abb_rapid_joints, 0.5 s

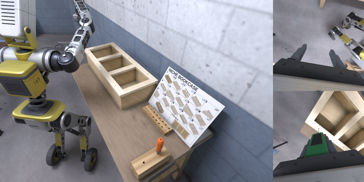R joints 110 7 -88 41 100 -108 35, 565 -98 357, 0 0 -100, 0 -100 0, 42. L joints 104 74 -87 122 105 -103 -5, 334 300 253, -5 -1 -100, -82 -57 5, 78. Torso joints 359. Base. Camera -622 -686 810, 74 10 -66, 14 -99 1
T_ROB_R: MoveAbsJ [109.9,7.3,-88.1,40.9,99.7,-107.7,35.3], vmax, fine, tool0;
T_ROB_R: g_MoveTo 41.8;
T_ROB_L: MoveAbsJ [103.8,74.1,-86.7,122.2,104.9,-103.5,-5.1], vmax, fine, tool0;
T_ROB_L: g_MoveTo 77.6;
Set_torso [359.4];
Set_base [0.0,0.0,0.0];

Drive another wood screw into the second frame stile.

T_ROB_R: MoveAbsJ [108.6,9.9,-87.7,46.7,99.6,-106.5,38.4], vmax, fine, tool0;
T_ROB_R: g_MoveTo 31.8;
Set_base [0.0,-0.1,0.0];
